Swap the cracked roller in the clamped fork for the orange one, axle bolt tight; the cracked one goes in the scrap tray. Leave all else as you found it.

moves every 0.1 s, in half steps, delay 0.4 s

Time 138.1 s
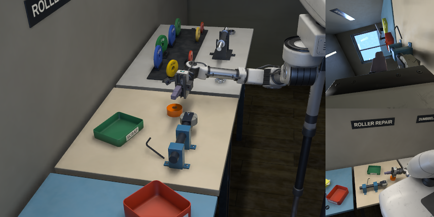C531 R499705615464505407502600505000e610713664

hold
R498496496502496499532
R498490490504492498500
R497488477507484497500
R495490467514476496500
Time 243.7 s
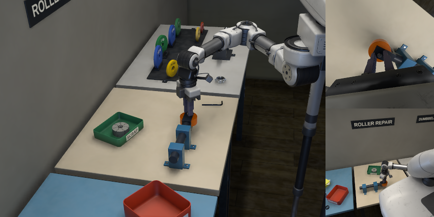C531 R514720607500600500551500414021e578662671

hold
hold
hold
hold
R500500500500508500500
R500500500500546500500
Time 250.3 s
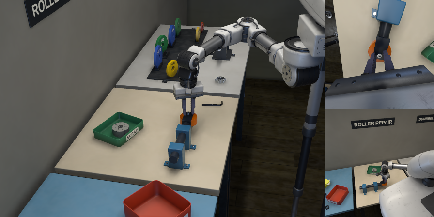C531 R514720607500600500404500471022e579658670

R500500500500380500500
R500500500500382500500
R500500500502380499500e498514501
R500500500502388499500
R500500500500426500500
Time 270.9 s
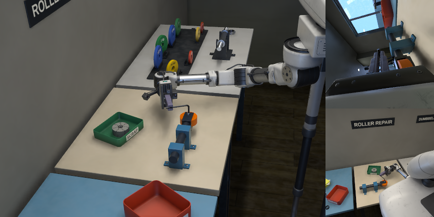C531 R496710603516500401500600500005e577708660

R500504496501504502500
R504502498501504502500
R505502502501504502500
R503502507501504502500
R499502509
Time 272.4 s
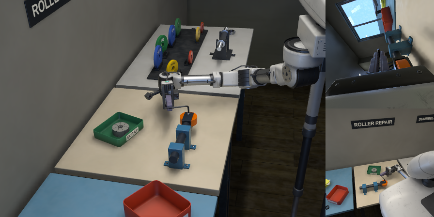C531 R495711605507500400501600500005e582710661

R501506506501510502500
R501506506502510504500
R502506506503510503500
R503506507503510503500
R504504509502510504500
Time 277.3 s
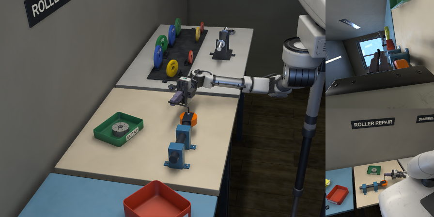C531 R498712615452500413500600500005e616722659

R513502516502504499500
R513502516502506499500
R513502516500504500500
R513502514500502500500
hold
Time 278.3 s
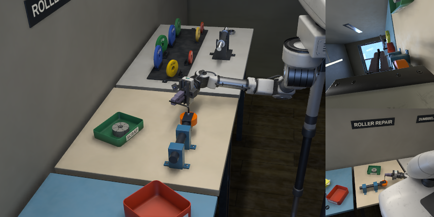C531 R498712616445499416499600500005e620723658

R515502515502506499500
hold
hold
hold
R515502515500500500500
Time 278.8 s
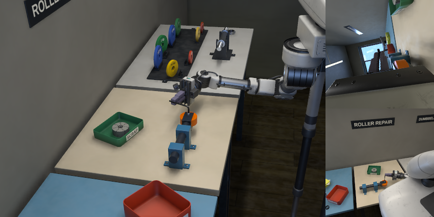C531 R498712617442500419500600500005e622723657

R516502517500502500500
R518502516502504499500
R519502518502504499500
hold
hold
R519502518502500499500
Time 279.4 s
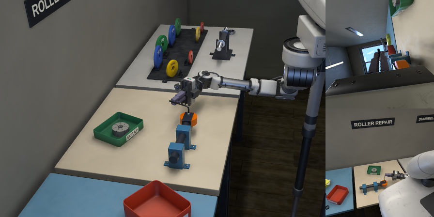C531 R498712617440499420499600499005e624724657

R519502520502502499500
R519502520502504499500
hold
R519502520502502499500
hold
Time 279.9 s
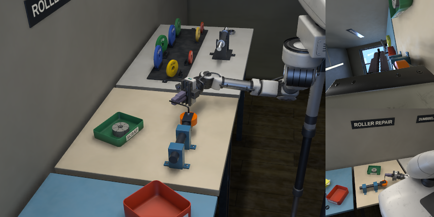C531 R499712617437499422499600500005e625724656

hold
hold
R515502515
R511502510
R504502505502494499500
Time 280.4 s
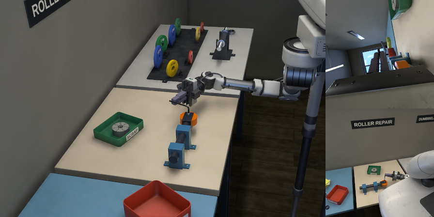C531 R499712617435500424499600500005e627725656

R500502500502492499500
R499502498500490500500
R498500496500488500500
R499498498
R500496500
R501494502
R500492500
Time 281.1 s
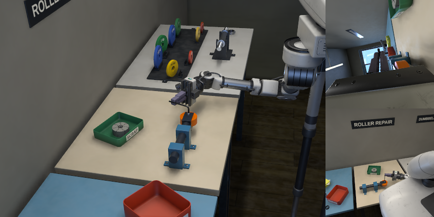C531 R498712616438500422500600500005e625724657

R500490500
R500490500
R500492500
hold
hold
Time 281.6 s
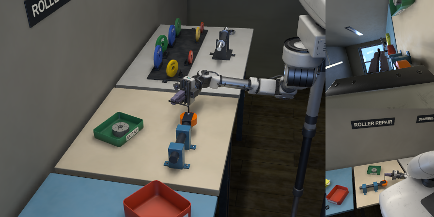C531 R498711616441500419499600500005e623723658

hold
R503492501
R507484506503498497500
R519476518513494490500
R531472530523490483500
R546482546537486475500
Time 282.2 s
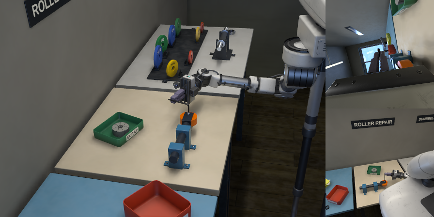C531 R498709616441500419500600500005e622722658

R556496554550480470500
R559512562557478467500
R559520562560476468500
R560526563563476469500
R558530564564476472500
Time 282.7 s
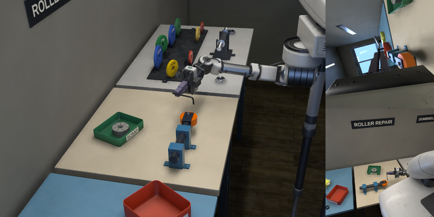C531 R504704621447518417509598515005e625708667

R556538565565478474500
R555546563562478478500
R550554561559478481500
R544558557555480485500
R537562550550482489500
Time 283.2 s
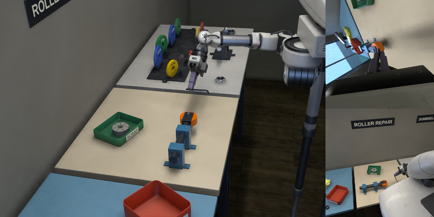C531 R519709637474569433524572565005e625675676

R532564545546484491500
R527564538541486493500
R522560532535488496500
R517546523527492497500
R511530515517494499500
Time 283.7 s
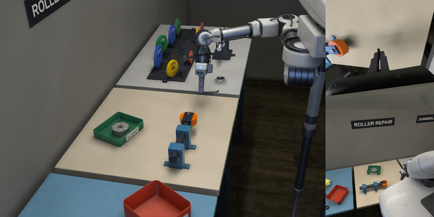C531 R531723652495596472518528594005e624658676

R506514508508498499500
R503506503
hold
hold
R499506498
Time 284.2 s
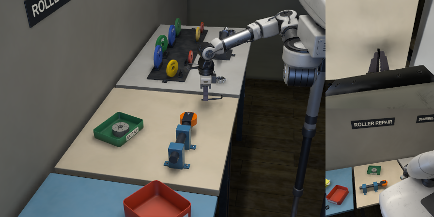C531 R536736659500600499509501600005e623654676

R497512499
R498518501
R500522500
R500524500
R499520498
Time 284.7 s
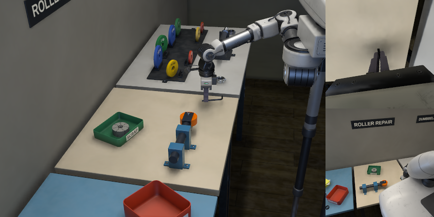C531 R536737660500600500509500600005e622655676

R500512500
R500508500500500500519
R500508500500500500500
hold
hold
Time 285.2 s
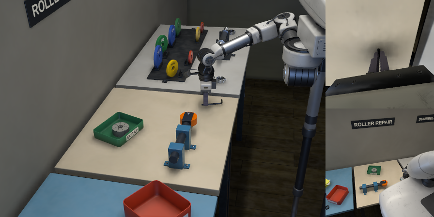C531 R536742660500600500509500600005e621657677

hold
hold
hold
hold
R500492500
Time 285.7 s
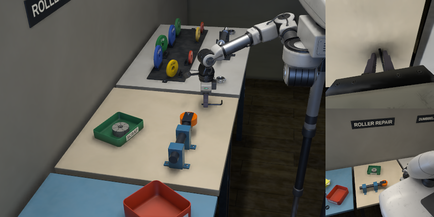C531 R536743660500600500509500600024e621658677

R502480499500500500540
R500456500500500500540
R502436499500500500540
R502416499500500500540e515462494
R502406499500500500533
R501404497
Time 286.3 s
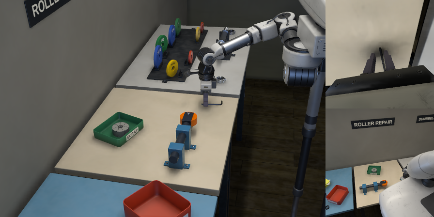C531 R536741660500600500509500600024e622657676

R501412497
R501432497
R502454499
R500478500
R500492500
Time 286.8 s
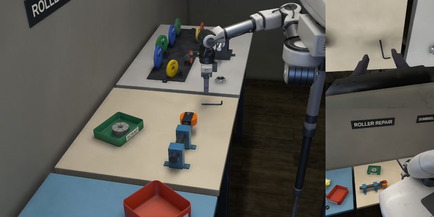C531 R536719659500600500509500600068e625647675

hold
R500500500
hold
hold
hold
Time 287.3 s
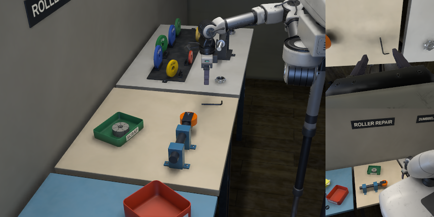C531 R536710659500600500509500600070e626642673

hold
hold
hold
hold
hold
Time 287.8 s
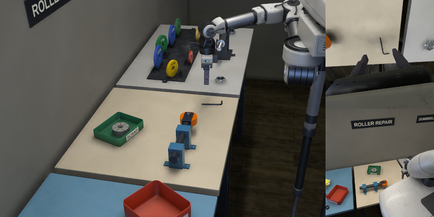C531 R536710659500600500509500600070e626642673

hold
hold
hold
hold
hold
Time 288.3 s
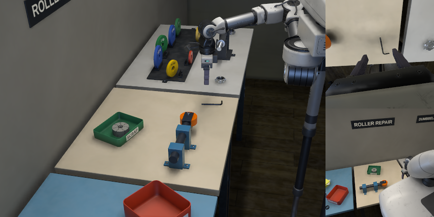C531 R536710659500600500509500600070e626642673

done
